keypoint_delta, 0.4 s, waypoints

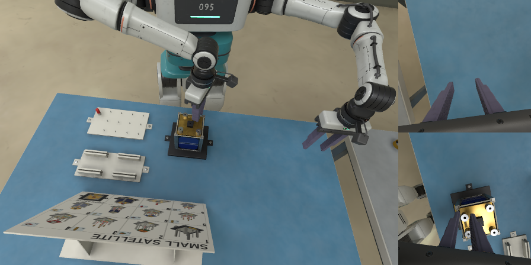R 45 608 436, 0 100 0, -43 0 -90, 23. L 451 614 333, 0 100 0, -100 0 8, 52. Base. Camera 1603, 7 86 51, 100 -8 0

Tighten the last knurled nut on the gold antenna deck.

R500500500463501500537501500 L500500500 B500500500
